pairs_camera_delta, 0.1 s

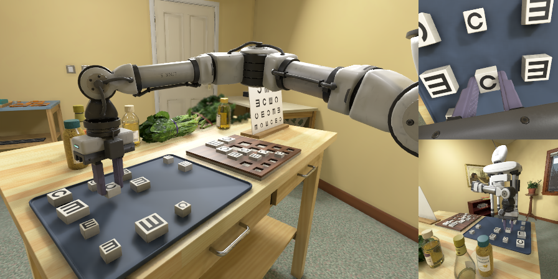R -221 103 508, -1 96 29, 61 -22 76, 30. Base. Camera 288, 1 -96 -29

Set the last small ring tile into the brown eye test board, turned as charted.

position x=+29 y=-22 z=+9 rotation rx=+0.1 ry=-6.7 rz=-2.0 grip=-30 | base forward=+0 left=+0 turn_left=+0.0
